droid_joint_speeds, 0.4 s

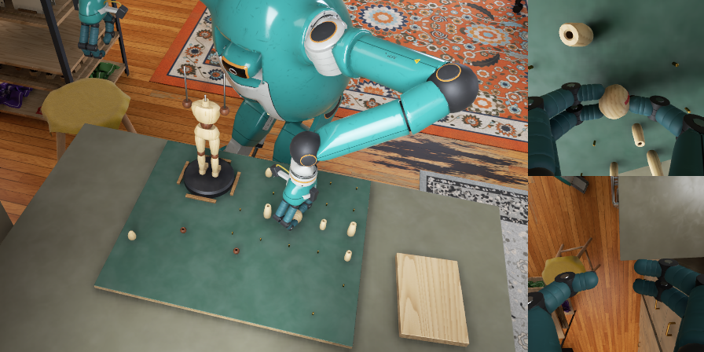R joints 139 81 -89 118 117 -90 34, 423 -198 256, 1 0 -100, 86 51 1, 35, tips 0 -27 129, 12 26 131, -12 25 131. L joints 91 112 -88 135 -93 62 -133, 332 379 32, 0 0 -100, -100 -1 0, 22, tips 0 20 128, 12 -19 130, -12 -19 130. Torso joints 389. Base. Camera 940 777 990, -51 -42 -75, -68 73 5

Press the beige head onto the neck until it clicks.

[0.00, 0.00, 0.00, 0.00, 0.00, 0.00, 0.00, 0.72, 0.000, 0.000, 0.000, 0.000, 0.000, 0.000, 0.000, 0.000, 0.000, 0.10, 0.12, 0.15, 0.03, 0.22, 0.17, -0.10, 0.94, 0.000, 0.000, 0.000, 0.000, 0.000, 0.000, 0.000, 0.000, 0.000, 0.000, 0.000, 0.000, 0.000]
